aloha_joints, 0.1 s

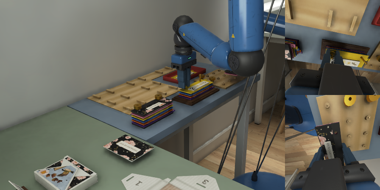R joints -11 -26 127 0 -102 -80, 269 -179 52, 0 0 -100, 100 1 0, 57. L joints -18 -14 120 0 -106 19, 331 132 59, 0 0 -100, 0 -100 0, 17. Torso joints 666. Base. Camera -392 1066 504, 66 -65 -38, -71 -70 -6
[-0.321, -0.243, 2.097, 0.002, -1.852, 0.326, 0.18, -0.192, -0.454, 2.225, -0.001, -1.772, -1.391, 0.61, 0.666, 0.000, 0.000, 0.000]

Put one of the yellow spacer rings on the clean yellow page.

[-0.321, -0.245, 2.080, 0.002, -1.832, 0.326, 0.30, -0.192, -0.454, 2.226, -0.001, -1.772, -1.391, 0.56, 0.666, 0.000, 0.000, 0.000]
